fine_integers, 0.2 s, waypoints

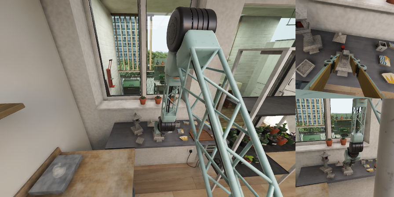R 767 73 88, 64 1 -76, 2 -100 0, 46. Camera 73 206 751, 90 -4 -43, -4 -100 0
76671,7321,8847,-29462,-324,-10761,4635

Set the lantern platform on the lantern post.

73675,8157,10820,-29592,275,-10804,4696
